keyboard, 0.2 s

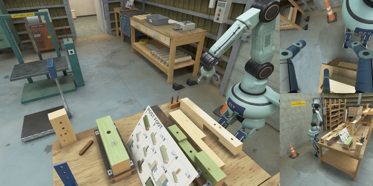R 470 603 1023, 32 78 53, 3 56 -83, 119, tips 0 -68 147, 58 34 147, -58 34 147. Base. Camera 845, -1 58 81, 100 2 0

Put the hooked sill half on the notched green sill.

> a12 f17 s40 k3 e7 j8 z3
